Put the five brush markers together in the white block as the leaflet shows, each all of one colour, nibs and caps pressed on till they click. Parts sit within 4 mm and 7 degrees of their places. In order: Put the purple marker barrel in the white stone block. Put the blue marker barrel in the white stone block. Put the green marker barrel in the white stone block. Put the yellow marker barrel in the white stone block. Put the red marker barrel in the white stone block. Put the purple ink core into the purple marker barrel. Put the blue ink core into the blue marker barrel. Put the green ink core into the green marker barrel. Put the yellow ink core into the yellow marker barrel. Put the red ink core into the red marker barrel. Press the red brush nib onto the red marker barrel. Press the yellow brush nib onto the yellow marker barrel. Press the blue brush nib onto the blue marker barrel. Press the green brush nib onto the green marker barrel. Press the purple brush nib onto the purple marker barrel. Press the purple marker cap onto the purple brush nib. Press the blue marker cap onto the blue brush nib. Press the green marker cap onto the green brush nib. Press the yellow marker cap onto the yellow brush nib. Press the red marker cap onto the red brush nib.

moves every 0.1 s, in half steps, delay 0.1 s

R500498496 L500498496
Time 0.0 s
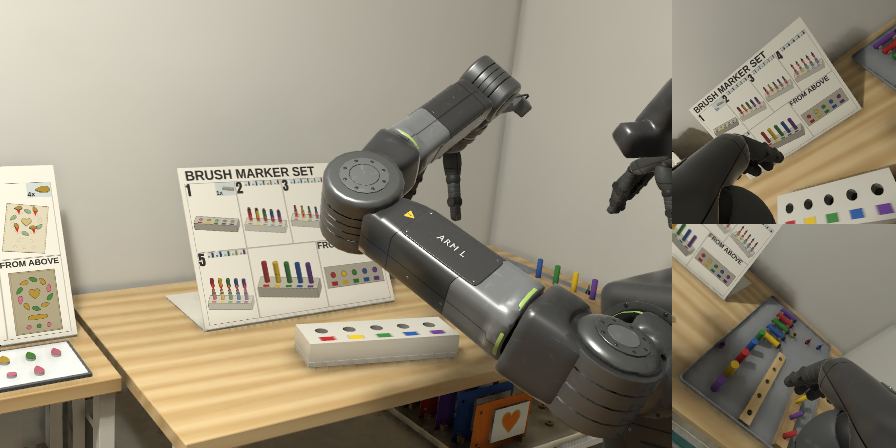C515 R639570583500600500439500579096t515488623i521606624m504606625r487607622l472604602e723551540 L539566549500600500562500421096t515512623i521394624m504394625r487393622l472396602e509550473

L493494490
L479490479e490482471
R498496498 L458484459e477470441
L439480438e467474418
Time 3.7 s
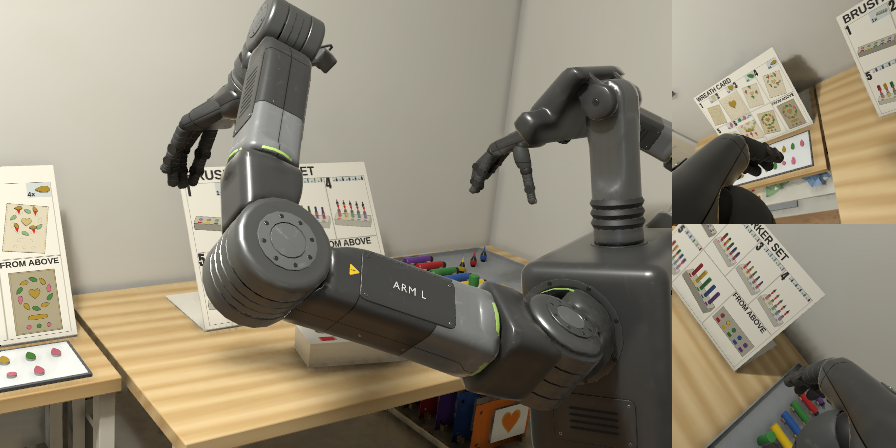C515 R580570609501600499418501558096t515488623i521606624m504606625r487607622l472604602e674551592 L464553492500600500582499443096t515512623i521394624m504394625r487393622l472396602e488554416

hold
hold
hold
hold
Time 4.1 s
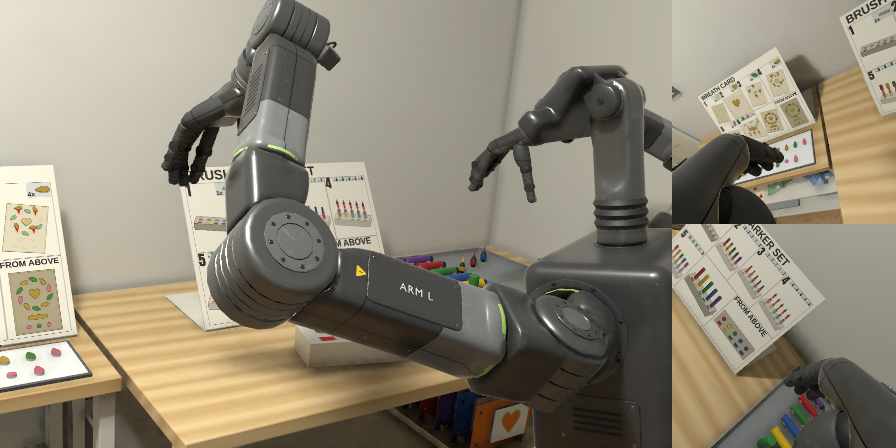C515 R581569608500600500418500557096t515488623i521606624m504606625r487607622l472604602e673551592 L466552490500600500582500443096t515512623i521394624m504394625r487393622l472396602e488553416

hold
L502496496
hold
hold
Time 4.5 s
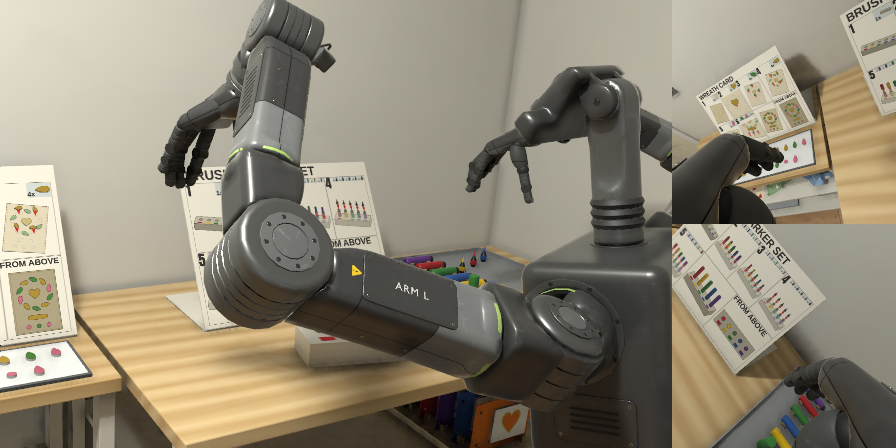C515 R580570609500600500418500557096t515488623i521606624m504606625r487607622l472604602e673551592 L464552491500600500582500443096t515512623i521394624m504394625r487393622l472396602e487553416

hold
Rm500499500
Ri498500500m500485500r500492501l500499501
Ri496500500m500453485r500462496l502480507
Ri495500500m501445465r502437471l505448498
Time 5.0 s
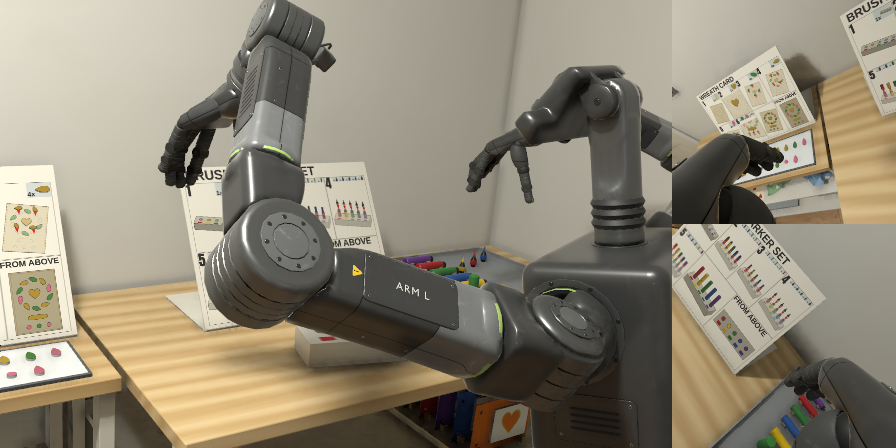C515 R580570609500600500418500557096t515488623i521606624m504602625r487605622l472604602e673551592 L464552491500600500582500443096t515512623i521394624m504394625r487393622l472396602e487553416

Rm502459453r502447450l507438471
Ri498500500m502483465r502474452l505459452
Rr501496473l502487464
Rm501499495l500500483
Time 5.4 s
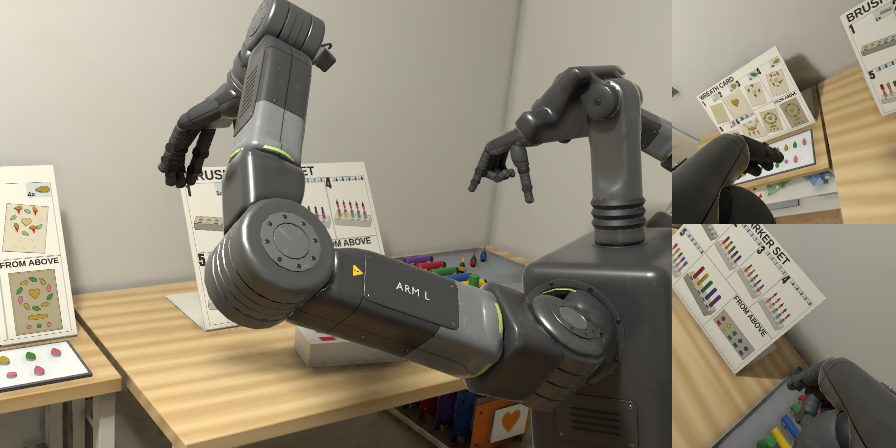C515 R580570609500600500418500557072t515488623i516604624m506545580r489540576l479538578e673551592 L465552491500600500582500443096t515512623i521394624m504394625r487393622l472396602e487553416

hold
R500502506t500505501i500495501m500500499r500500499l501501497
R495510522498502502500t500511501i500489501
R487524547496506506500t500512501i500488501
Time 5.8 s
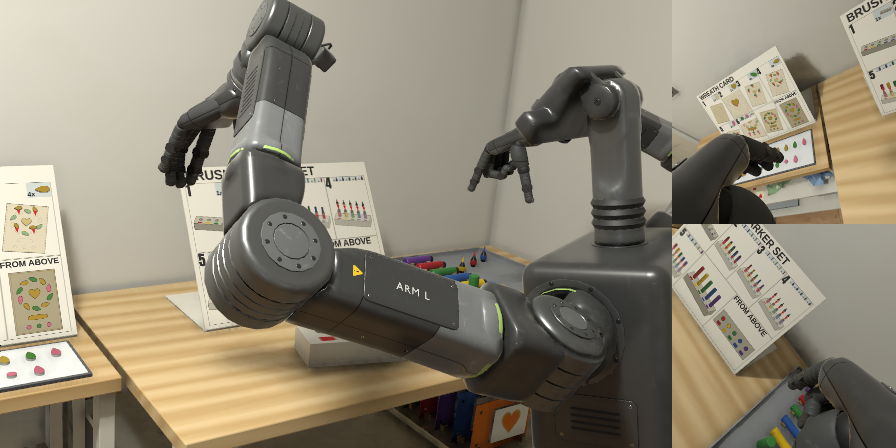C515 R580570609500600500418500557070t515489623i515604624m506544575r490540567l479538561e673551593 L465552491500600500582500443096t515512623i521394624m504394625r487393622l472396602e487553416

R482540571494510508500t500513500i500487500
R479550587492512508500t500512500i500487500
R477552593491512510500t500513500i500487500
R475552593493512510500t500513500i500487500
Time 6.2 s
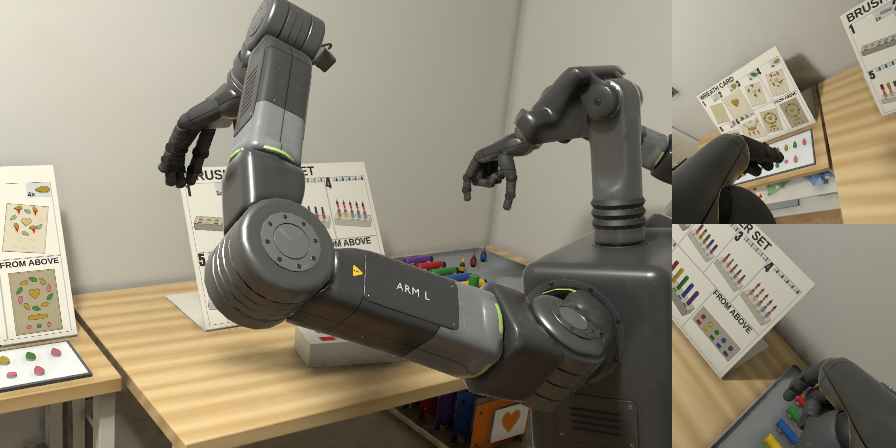C515 R576578623496600495422500562045t515505624i516587625m506544574r490540566l479539560e670556596 L465552491500600500582500443096t515512623i521394624m504394625r487393622l472396602e487553416

R477552591493512510500t500512500i500488500
R477550591493512510500t500510500i500495500
R477552593493512510500t500503500i500496500
R475552591493512510500t500505499i500492499m500500499r500500499l500500499
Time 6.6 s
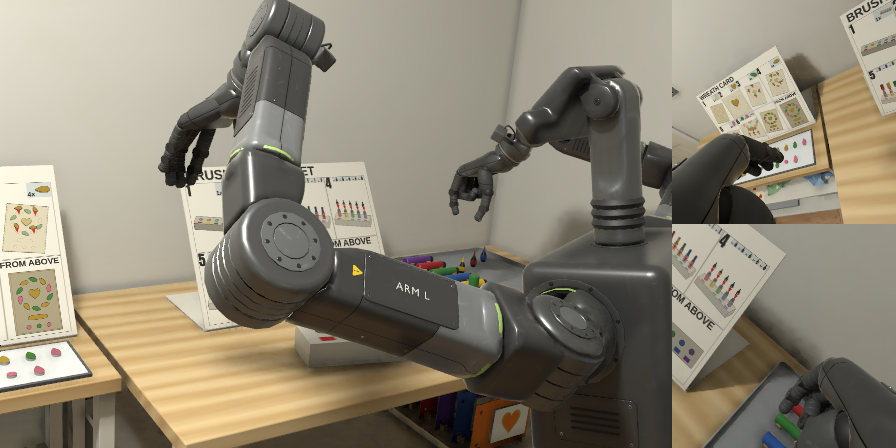C515 R571589642489599489427499569023t515520624i516572625m506544574r490540566l479539560e665556600 L465552491500600500582500443096t515512623i521394624m504394625r487393622l472396602e487553416

R475550591493512510500t500499500i500499500m500499500
R475550593493512510500t500505499i500496499m500499500
R475552593493512512500t501516497i502486497m500500498r500501498l500500498
R477552591493512512500t500502500i500498500m500501500r500500501l500499500
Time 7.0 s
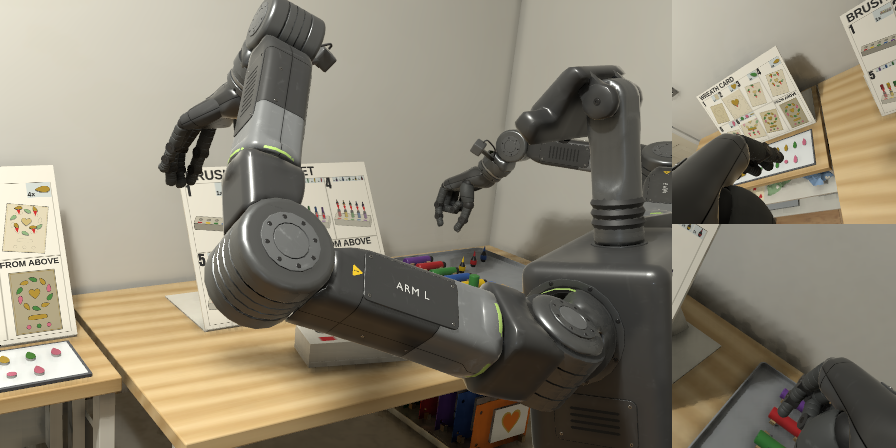C515 R565601662482597484433500575018t515523624i516569625m506543574r490540566l479539559e653554605 L465552491500600500582500443096t515512623i521394624m504394625r487393622l472396602e487553416

R477554591493512510500t500496501i499506501r500500501l500500501
R475556585493512510500t499491502
R475560579493512510500m500500501
R482554561496510508500
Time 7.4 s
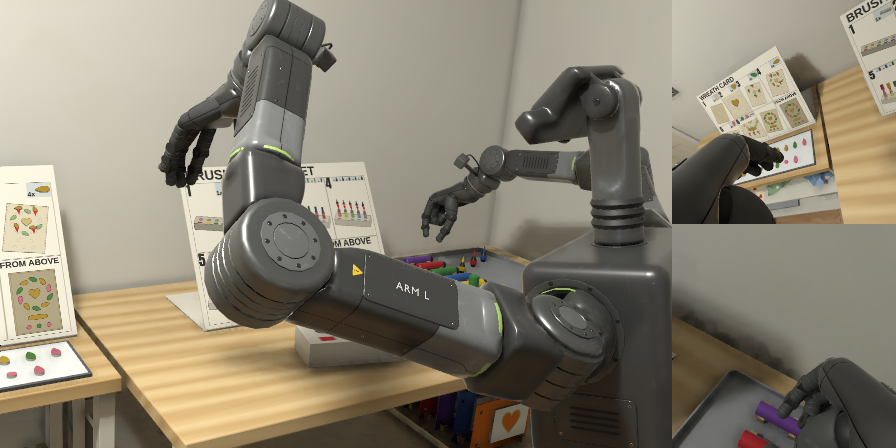C515 R560613681474595480440500580017t515525624i516569625m506544574r490540566l479539560e637559611 L465552491500600500582500443096t515512623i521394624m504394625r487393622l472396602e487553416

R488542535498506506500
R493524516500504504500
hold
hold
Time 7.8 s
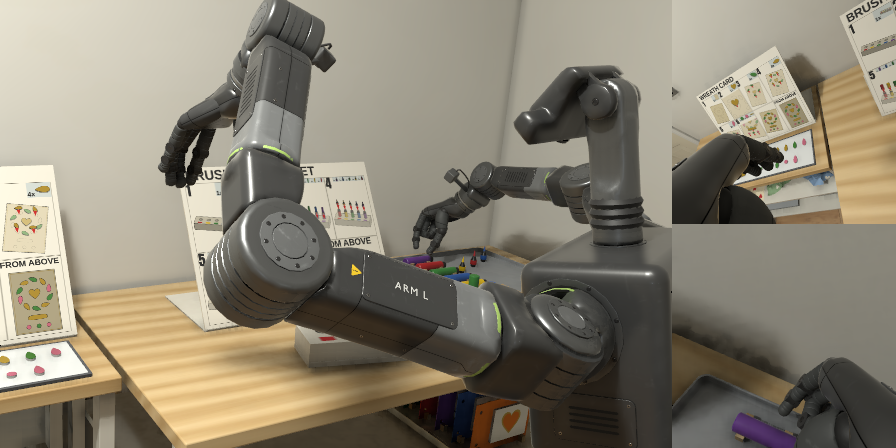C515 R557623690470593478444501583019t515523625i515570625m506544575r490540566l478539560e625568614 L464552491500600500582500443096t515512623i521394624m504394625r487393622l472396602e488553416

R498496496
hold
hold
hold
hold
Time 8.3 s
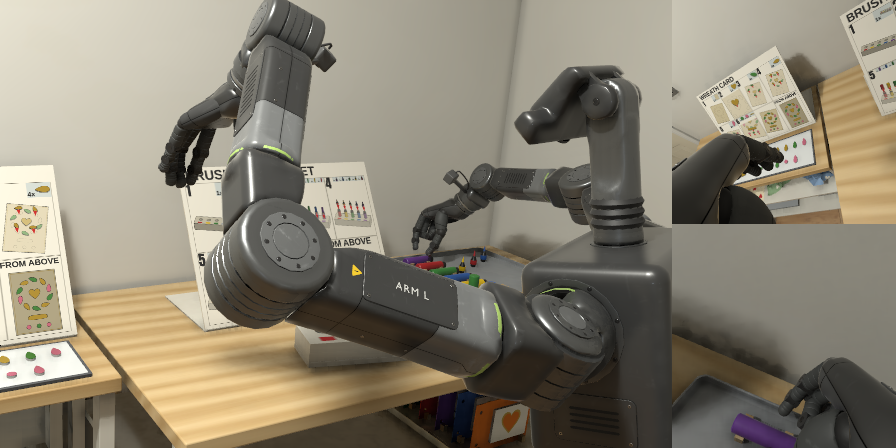C515 R557623690469593479444500583019t515523625i515570625m506544575r490540566l478539560e625568614 L465552491500600500582500443096t515512623i521394624m504394625r487393622l472396602e488553416

R500494496
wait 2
R500496498
hold
R500498498
R500508498
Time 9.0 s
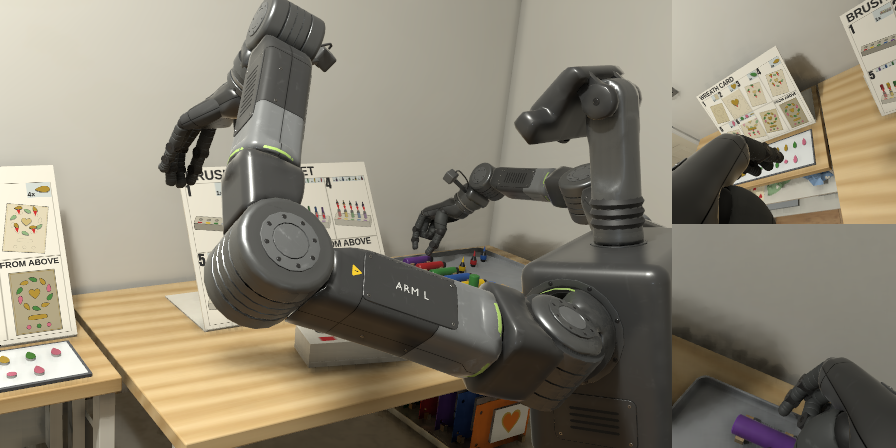C515 R557623690469593479444500583019t515523625i515570625m506544575r490540566l478539560e625568614 L465552491500600500582500443096t515512623i521394624m504394625r487393622l472396602e488553416

R498518498
R498526500500498500500
R500528498t500504500i500499500
R500522498t500506500i500496500
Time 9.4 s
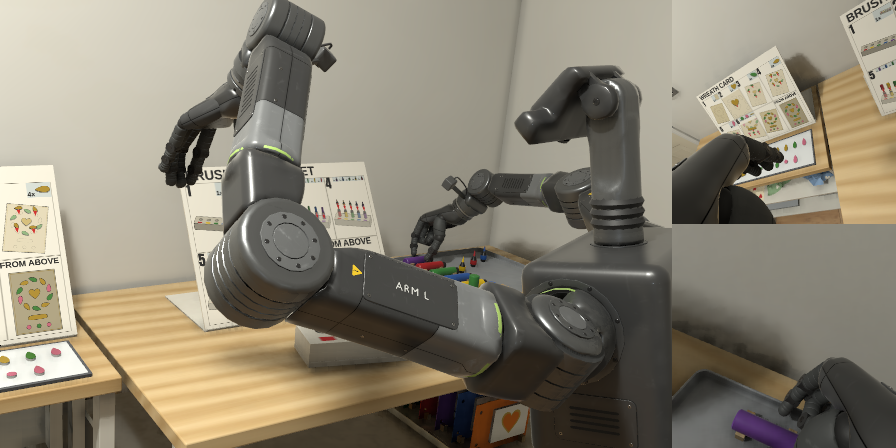C515 R557628691470593478443501582019t515523625i515570625m506544575r490540566l478539560e623571614 L465552491500600500582500443096t515512623i521394624m504394625r487393622l472396602e488553416

R500510498t500506500
Rt500505500i500496500
Rt500505500i500496500
Rt500505499i500496500
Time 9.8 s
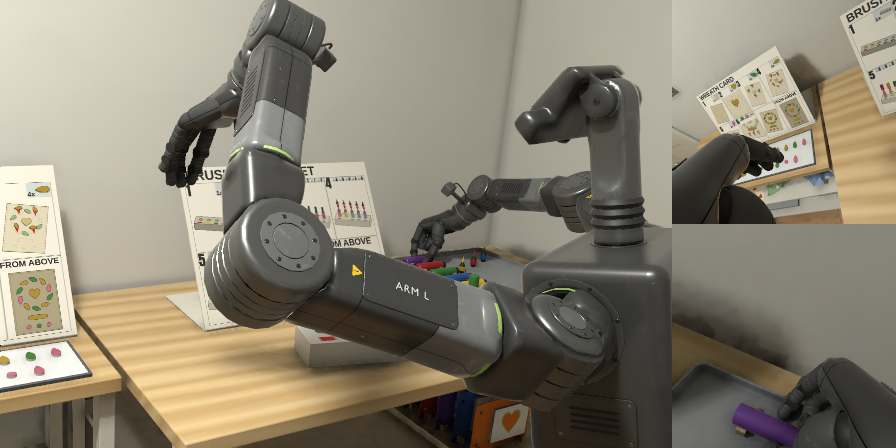C515 R557630691469593478443500582011t515529625i515566625m506544575r490540566l478539560e623573614 L465552491500600500582500443096t515512623i521394624m504394625r487393622l472396602e488553416

Rt500500499i500496500
Ri500496500
Rt500504499i500498499
Rt501512497i501492497m500500498r500500498l500500498
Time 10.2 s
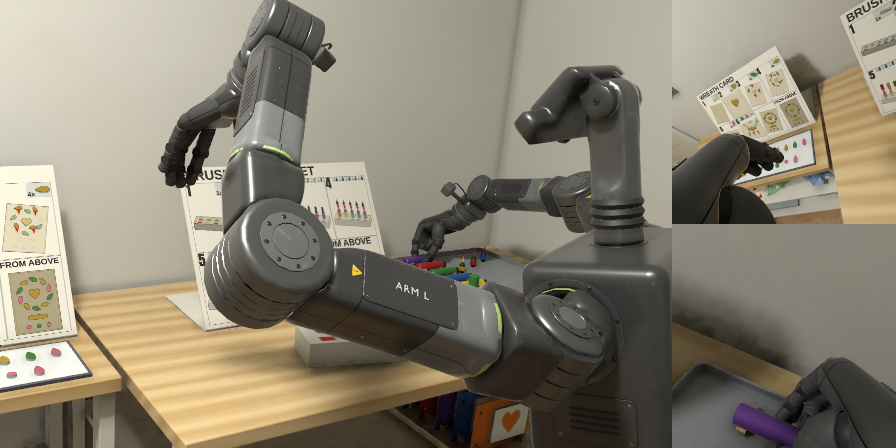C515 R556630691470593478443500582009t515529624i515563626m506544575r490540566l478539560e622573614 L464552491500600500582500443096t515512623i521394624m504394625r487393622l472396602e488553416

R502494496t501520495i502486495m500500497r500500497l501500497
R502486496502500502500t501520494i502484495m500500497
R501474488506496502500t501513497i502489497m500500497r500500497l501501497
R500464474512490503500t500506498i501493498m500500497r500500497
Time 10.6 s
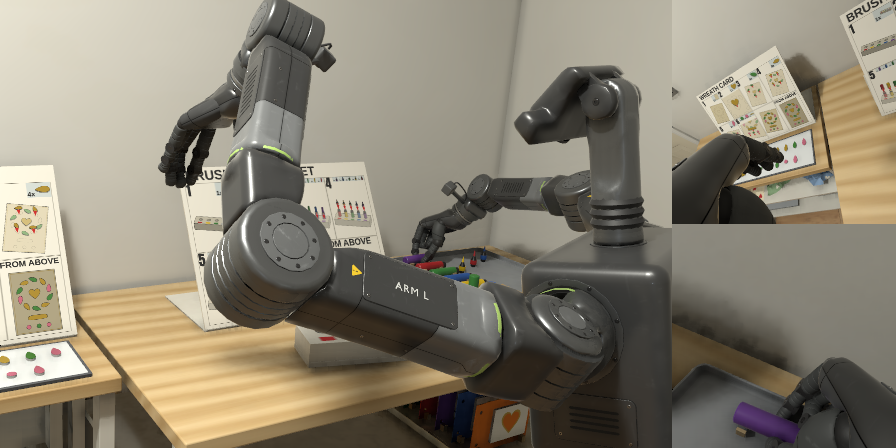C515 R557629691469593479443500582005t515533624i515563625m507544572r490540563l479539557e623572614 L464552491500600500582500443096t515512623i521394624m504394625r487393622l472396602e488553416

R498460458518482505500m500500497l500500498
R497468446524476507500t501507498m500500497r500500497l500500498
R496478438526474508500m500500497l500500498
R496484434528474506500
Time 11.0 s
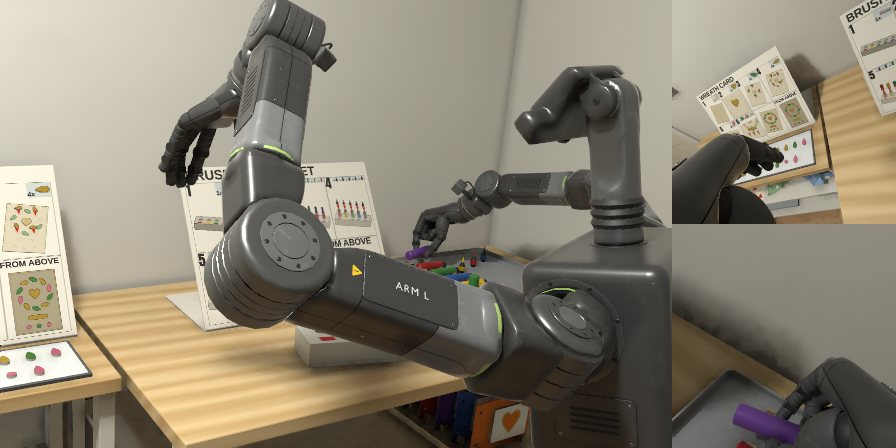C515 R556623682468594488432486572007t515531624i515562625m507544568r490540560l479540554e636567613 L465552491500600500582500443096t515512623i521394624m504394625r487393622l472396602e488553416

R496484432528474508500t501509498m500500497r500501498l500501498
R496484432526472508500t501508498m500500497
R498486432526472508500t501510498i501491498r500501498
R498486432526472508500t501511497i502489497m500501498r500501499l500501499
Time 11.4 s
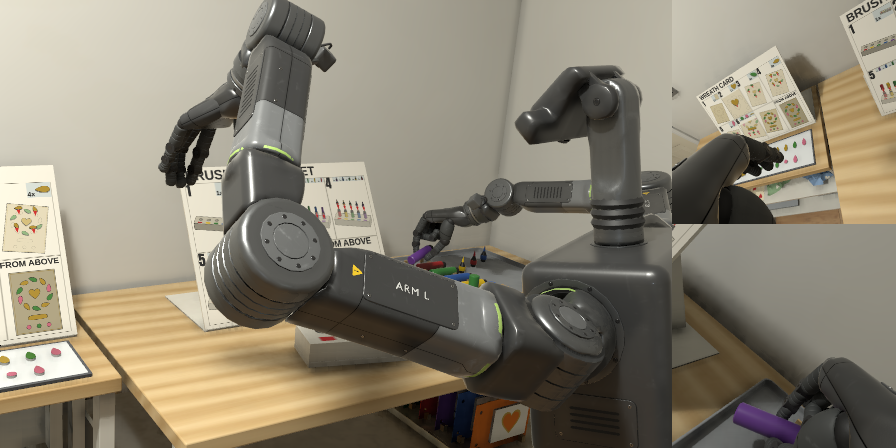C515 R555620669465594500421470554007t515532624i515563625m507544564r490541558l478541552e650568610 L465552491500600500582500443096t515512623i521394624m504394625r487393622l472396602e487553416

R498488432526474508500t501513496i502487496
R498488432528474508500t502514495i503485495r499501499
R498488434528474508500t501512496i502487496r499501499
R498488432526472508500t501514496i502486495
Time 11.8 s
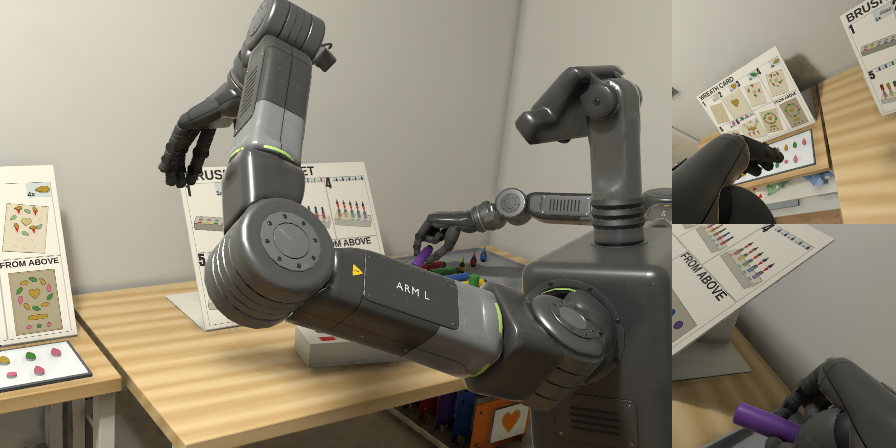C515 R554618656459590512415457531006t515533624i516562625m507545563r490542556l478542551e661574606 L465552491500600500582500443096t515512623i521394624m504394625r487393622l472396602e487553416

R498488434526472506500t502516495i502484494
R498488434526474506500t501514496i502486495
R498488432526474508500t502512496i502488496
R498490432526472508500t501507498i501494498r500501499
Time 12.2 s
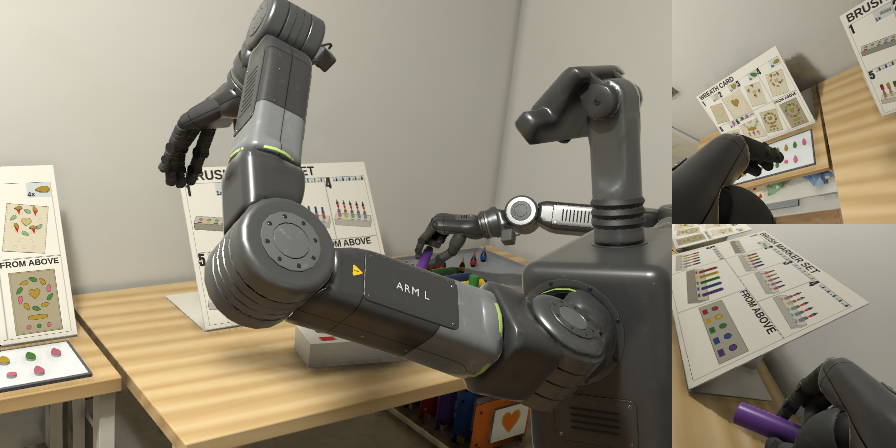C515 R553616642452585520414450505006t515532624i515562625m507545563r490542556l478542551e668581603 L465552491500600500582500443096t515512623i521394624m504394625r487393622l472396602e487553416

R498490434526472508500t501508498i501493498
R498490434528472508500t500507498i501494498r500501500
R498490436528474508500t500508498i501492498
R498488434528474508500t501507498i501493498
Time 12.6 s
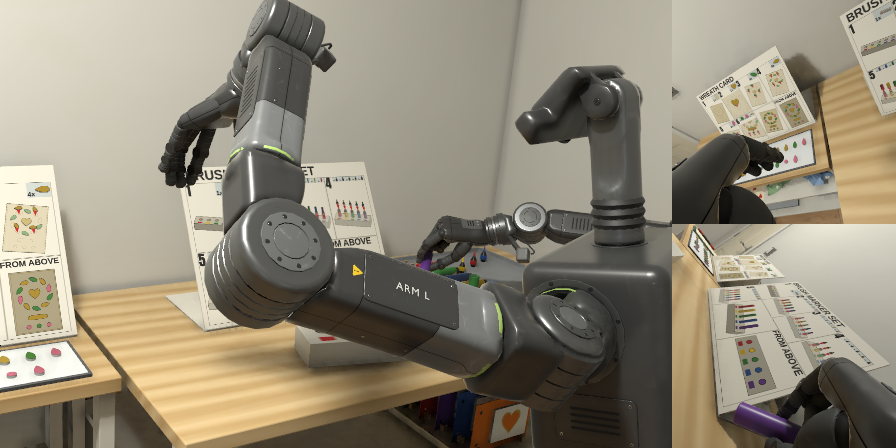C515 R552614629443578526418447478007t515532624i515563625m507545563r490543556l478542551e672586599 L465552491500600500582500443096t515512623i521394624m504394625r487393622l472396602e487553416

R498490434526474506500
R500490436526472506500
R500488436526472508500
R498490436526474508500t500508498i501492498
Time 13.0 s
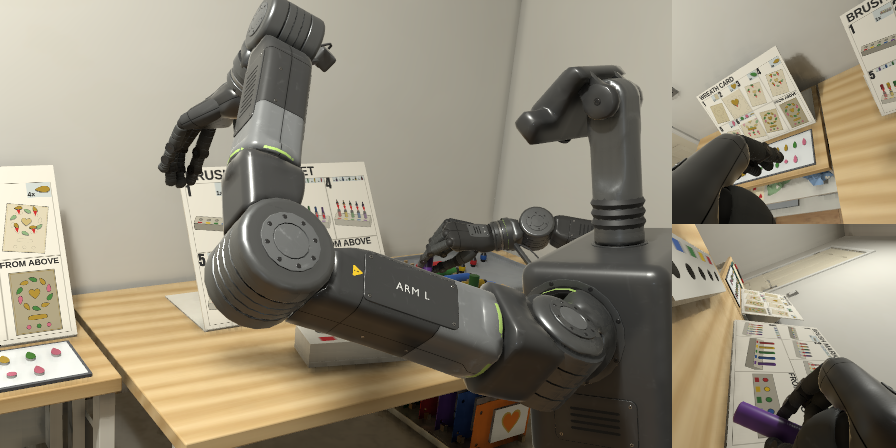C515 R552612616434569529427450453007t516532624i515563625m507545563r490543556l478542551e675591597 L464552491500600500582500443096t515512623i521394624m504394625r487393622l472396602e487553416

R498490438526474508500t500507498i501493498
R500490438528474508500e500508496
R500490436528472508500e498508498
R498490436526472506500
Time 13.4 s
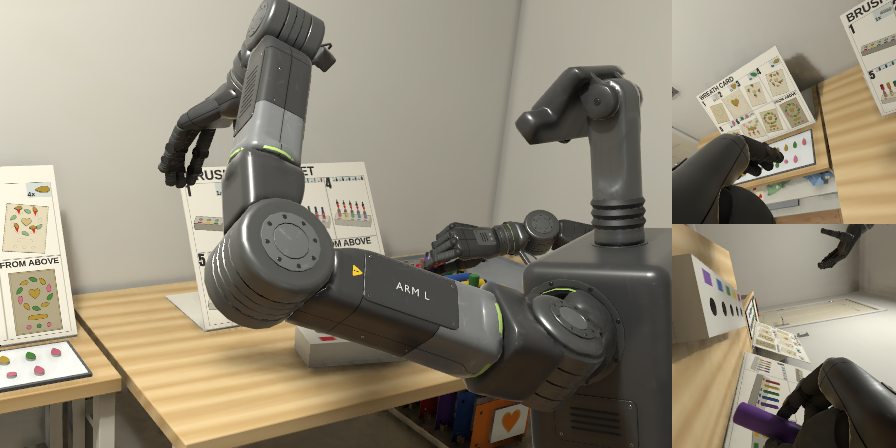C515 R551610603425560528441458431007t515532624i515563625m507545563r490543556l478542551e676595595 L464552491500600500582500443096t515512623i521394624m504394625r487393622l472396602e487553416

R498490436526474506500
R498490438528474508500
R500492436528472508500
R500490438526474508500
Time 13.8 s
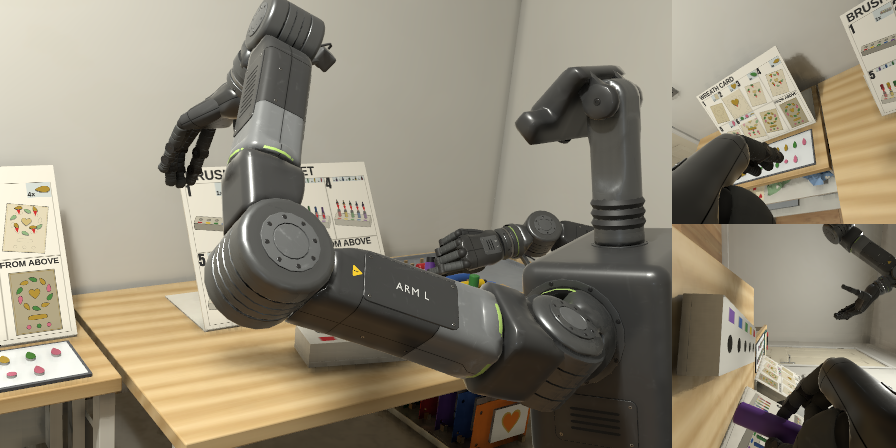C515 R550608590417551524458472414007t515532624i515563625m507545563r490543556l478542551e675596596 L464552491500600500582500443096t515512623i521394624m504394625r487393622l472396602e487553416

R498492438526474506500
R498494438528472506500e487470517
R497498442526474508500e485466517
R499506444524474507500
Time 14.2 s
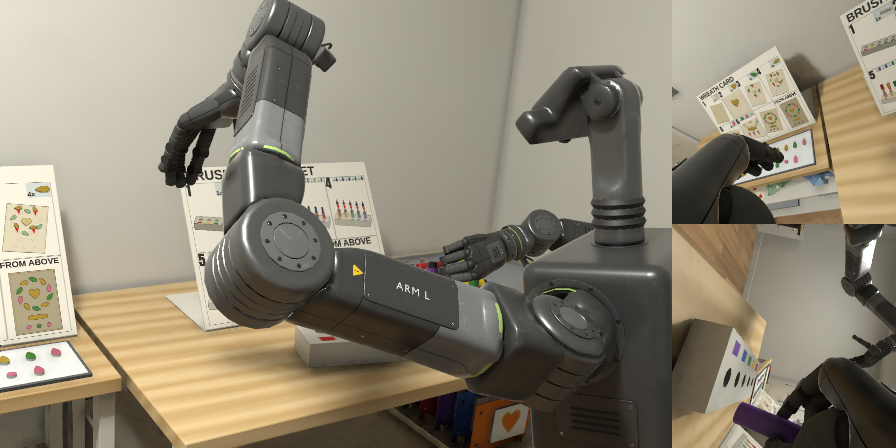C515 R549607577411543516477488403007t515532624i515563625m507545563r490543556l478542551e672593598 L464552491500600500582500443096t515512623i521394624m504394625r487393622l472396602e487553416

R499512454520480505500
R500512474514488503500
R501510486
R502504494502496500500
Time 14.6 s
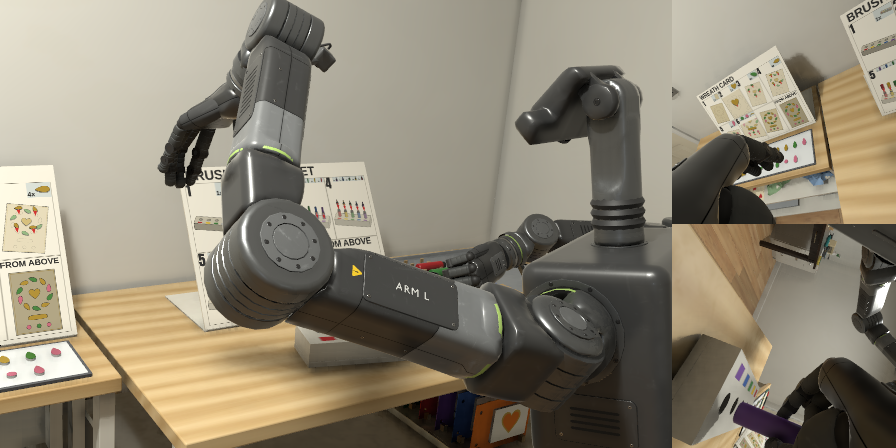C515 R548609569408538510489500401007t515532624i515563625m507545563r490543556l478542551e669586601 L464552491500600500582500443096t515512623i521394624m504394625r487393622l472396602e487553416

hold
hold
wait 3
R502500498
hold
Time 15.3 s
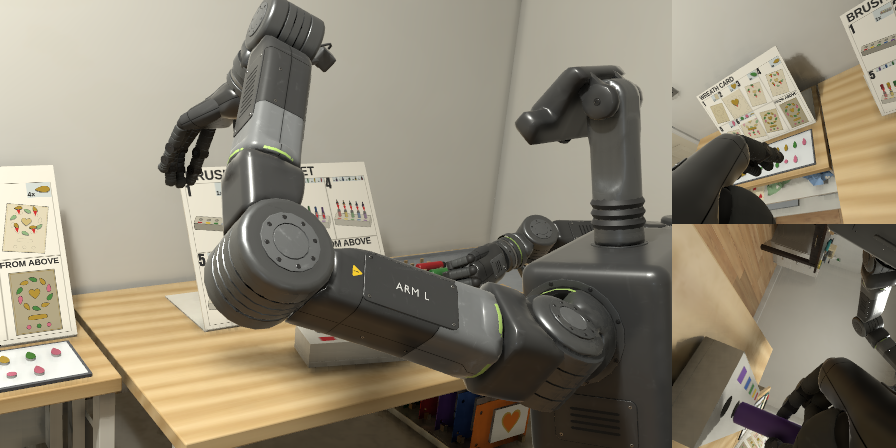C515 R548610568408538509490500401007t515532624i515563625m507545563r490543556l478542551e669585602 L464552491500600500582500443096t515512623i521394624m504394625r487393622l472396602e487553416

hold
hold
R502500500
R504504500
R504506500
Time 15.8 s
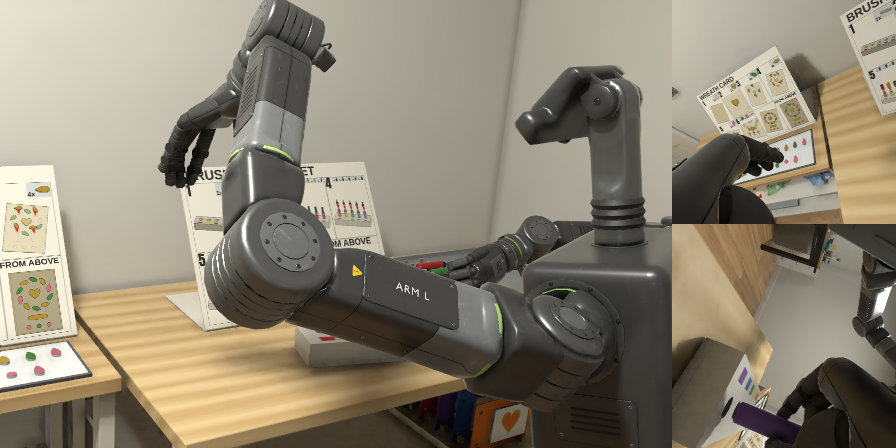C515 R548610568408539509490500401007t515532624i515563625m507545563r490543556l478542551e669586601 L464552491500600500582500443096t515512623i521394624m504394625r487393622l472396602e487553416

R502506500
R500508500
R500508500
R502508498
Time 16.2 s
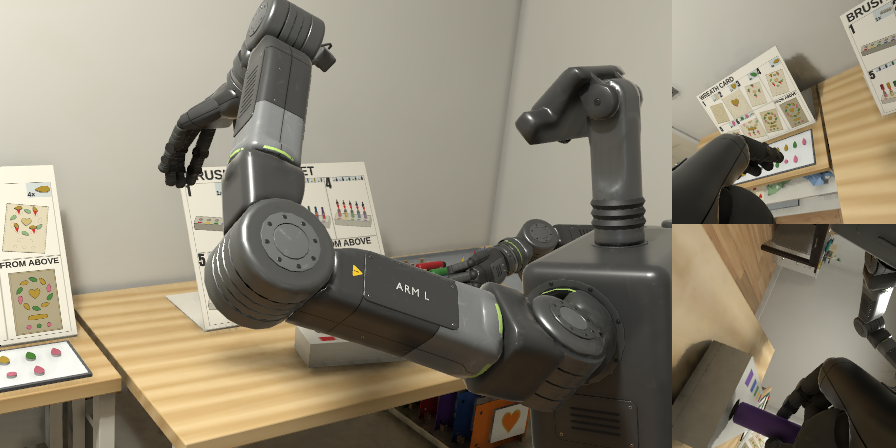C515 R549612569408539509490500401007t515532624i515563625m507545563r490543556l478542551e670587601 L464552491500600500582500443096t515512623i521394624m504394625r487393622l472396602e487553416

R502508498
R502510498
R500508500
R500508498
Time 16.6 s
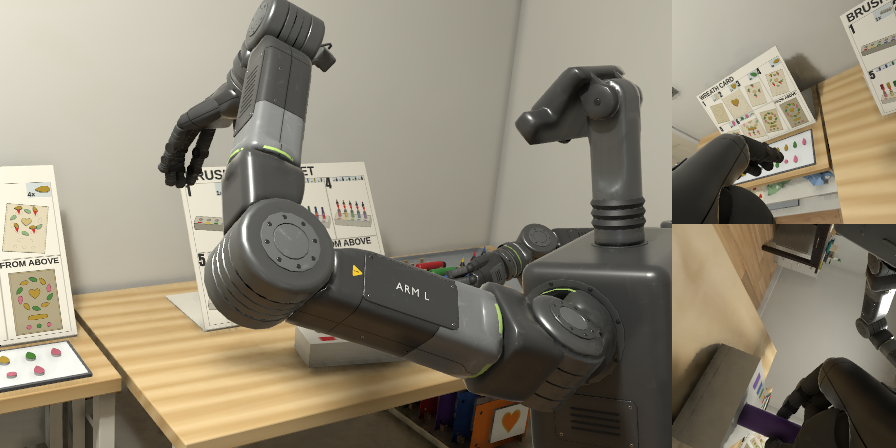C515 R549614569408538509490500401007t515532624i515563625m507545563r490543556l478542551e670587601 L464552491500600500582500443096t515512623i521394624m504394625r487393622l472396602e487553416

R502508498
R502510498
R502510500
R502508500
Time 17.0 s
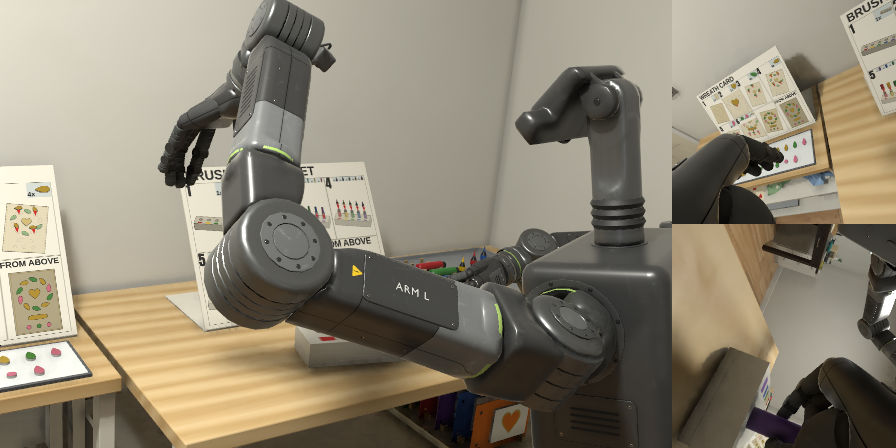C515 R549617569408538509490500401007t515532624i515563625m507545563r490543556l478542551e669587601 L464552491500600500582500443096t515512623i521394624m504394625r487393622l472396602e487553416

R500508498
R500508498
R502508498e502512498
R502510498e504526494
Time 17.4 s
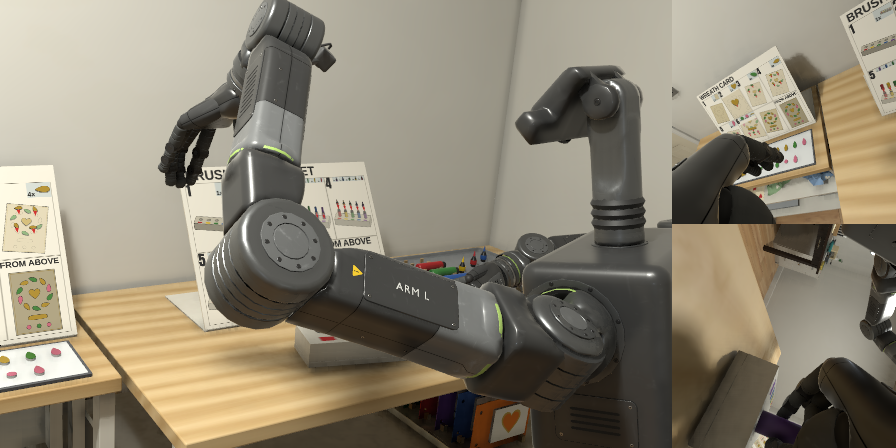C515 R549619569408538509490500401007t515532624i515563625m507545563r490543556l478542551e669586602 L464552491500600500582500443096t515512623i521394624m504394625r487393622l472396602e487553416

R502508498
R500504498
R502504498
hold
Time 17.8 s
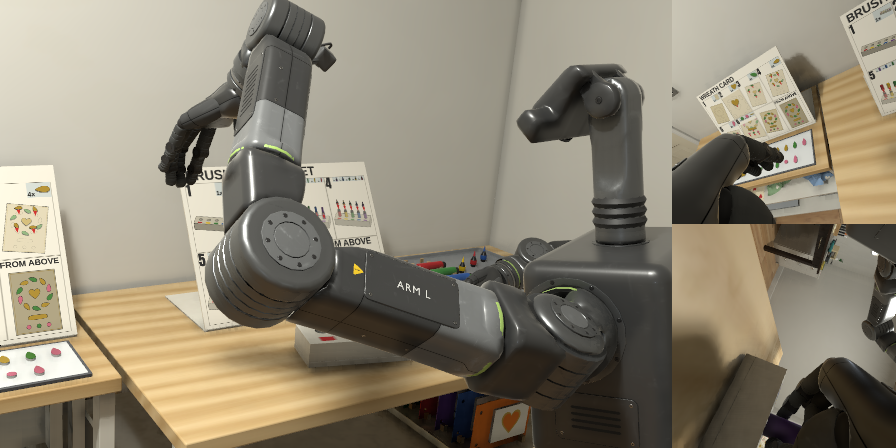C515 R549621569408538509490500401007t515532624i515563625m507545563r490543556l478542551e669590601 L465552491500600500582500443096t515512623i521394624m504394625r487393622l472396602e488553416

R500498498t502509498i502490497
R500498498
hold
hold
